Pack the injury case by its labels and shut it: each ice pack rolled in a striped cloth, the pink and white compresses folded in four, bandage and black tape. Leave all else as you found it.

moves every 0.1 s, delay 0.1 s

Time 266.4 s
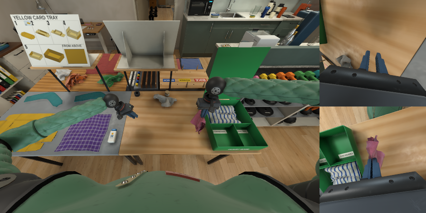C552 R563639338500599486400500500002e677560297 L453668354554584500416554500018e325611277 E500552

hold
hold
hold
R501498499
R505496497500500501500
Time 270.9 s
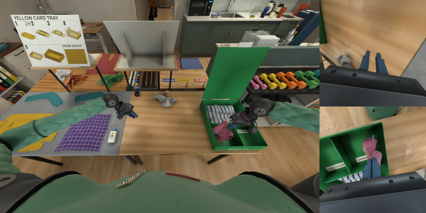C552 R605653325479598500402479500002e693553236 L453668355553584500416553500018e324612277 E500552

hold
R495500499500500501500
R490503499500500502500
R487506500500500504500
R487509501500500505500
R491513500500500505500
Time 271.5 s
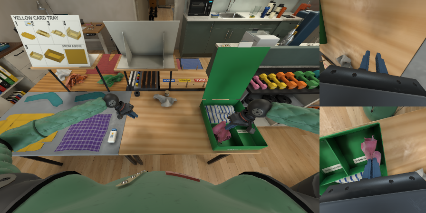C552 R602654325477597500403477500002e693553239 L453668355553584500416553500018e324612277 E500552

R497515499500500505500
R504514499501500504500
R508512499501500504500
R513510499500500503500
R515508499500500502500
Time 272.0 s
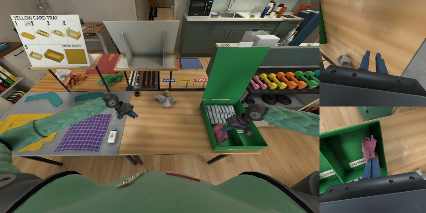C552 R602663325468595500405468500002e693554239 L453668355553584500416553500018e324612277 E500552

R516506499
R515506499500500501500
R514508499500500500500
R514509499500500499500
R514510499500500498500
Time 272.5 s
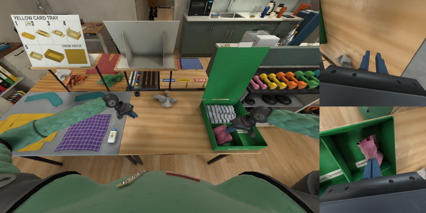C552 R610667326466594500406466500002e693553236 L453668355553584500416553500018e324612277 E500552

R514510499500500497500
R513512499500500497500
R513512499500500496500
R512513499500500495500
R511514499500500494500
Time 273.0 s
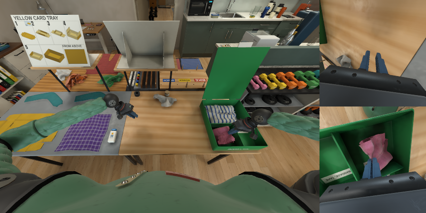C552 R618673326471596500404471500002e693554237 L453668355553584500416553500018e324612277 E500552

R508513499500500494500
R506511499500500495500
R505508499500500496500
R503506499
R501502498501500499500
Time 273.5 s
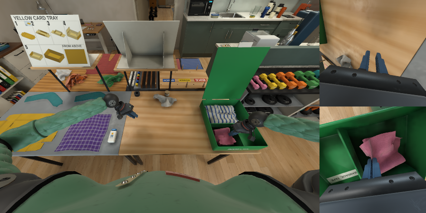C552 R622681325480598499402480500002e693555240 L453668355553584500416553500018e324612277 E500552

hold
R499498499
hold
R499499499500500499513
R499501499
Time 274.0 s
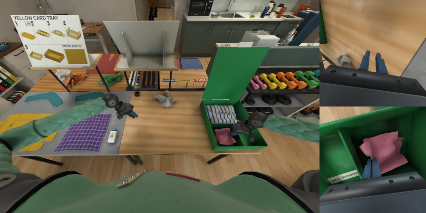C552 R623682325481598500402481500002e693556240 L453668355553584500416553500018e324612277 E500552

R499501499500500499500
R500498499500500499500
R500492499500500498500
R500483499500500497500
R499475500
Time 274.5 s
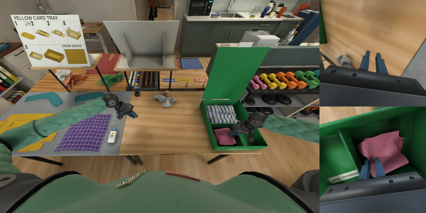C552 R623681325483598500402483500015e693556240 L453668355553584500416553500018e324612277 E500552

R497471501500500498500
R494472501500500498500
R492473503500500497500
R490473504
R488475505500500497500
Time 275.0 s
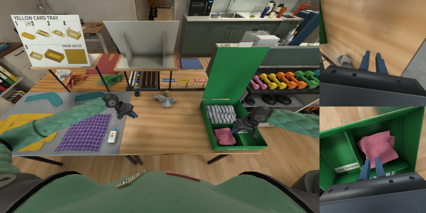C552 R621668326487599500401487500015e693553237 L453668355554584500416554500018e324612277 E500552

R486476506500500497500
R486480506500500497500
R486483505500500498500
R488487504500500498500
R492491503
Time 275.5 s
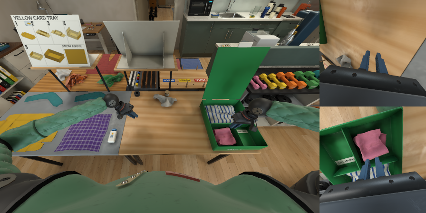C552 R615657330492600500400492500015e693553240 L453668355554584500416554500018e324612277 E500552

R495495501
hold
hold
hold
L502498501502503502512
L505497504504507504500
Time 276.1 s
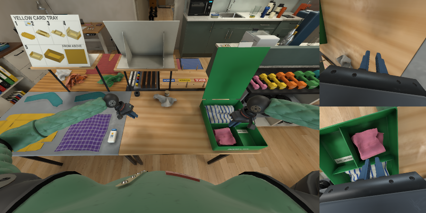C552 R613655331493600500400493500015e693554241 L453668355553584500416553500018e324612277 E500552

L508495508506511505500
L510496509507514506500
L512496510508515507500
L512496510509515507500
L512496511509515507500
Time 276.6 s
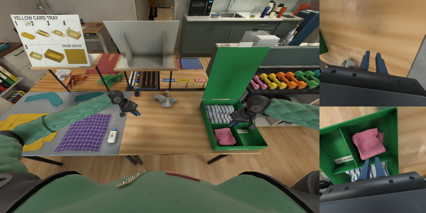C552 R613655331493600500400493500015e693554241 L458666359545589499413544523018e330614286 E500552

L512496511509515507500
L512497511508515507500
L513498511508515507500
L513498512509515508500
L513499511509514507500
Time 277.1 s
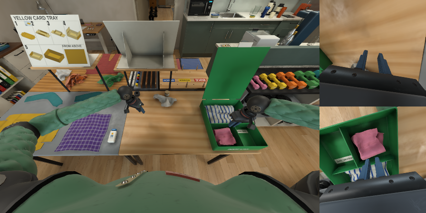C552 R613655331493600500400493500015e693554241 L465665365533594503419527552030e338616299 E500552

L513498512508515507500
L514499512507515507500
L514499512506516506500
L513501511505517506500
L513501511504517506500
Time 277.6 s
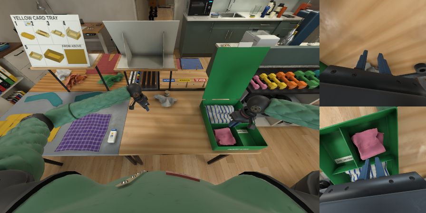C552 R612655330493600500400493500015e693554241 L472665372523597508435509575030e347616310 E500552

L514501511504517506500
L515502510504517506500
L514503511504516506500e522495524
L514504512504516506500
L515504512504517506500
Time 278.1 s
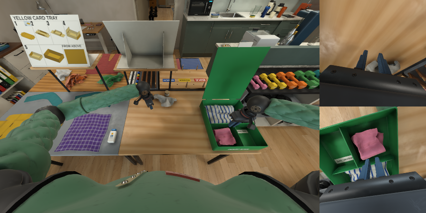C552 R612655330493600500400493500015e693554241 L481667379513599510464496593030e359614324 E500552

L516505512504517506500
L516506513504517506500
L517507514505517506500
L518508514504517506500
L520508515504516506500
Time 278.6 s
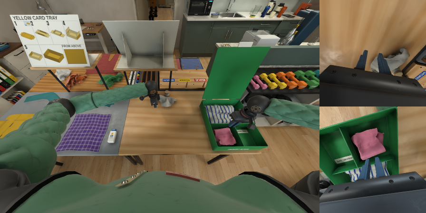C552 R612655330493600500400493500015e693554241 L489671386506599513492487599030e368612331 E500552

L520509516504514505500
L520513515502508503500
L518514513
L514512510
L509508506
